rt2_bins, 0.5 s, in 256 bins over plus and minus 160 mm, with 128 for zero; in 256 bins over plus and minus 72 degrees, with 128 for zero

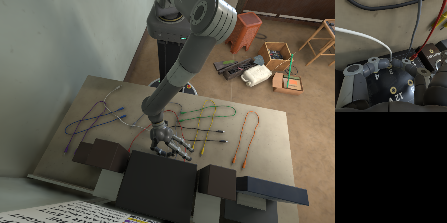R 679 124 47, 58 36 -73, -10 92 37, 4, tips 0 -17 158, 30 124 157, 0 10 162, -30 124 157. Base. Camera 817 158 863, -42 -10 -90, -22 98 0

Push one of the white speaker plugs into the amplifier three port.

0 133 128 128 128 128 129 255 128 128 128 128 128 128 128 128 128 128 128 128 128 128 128
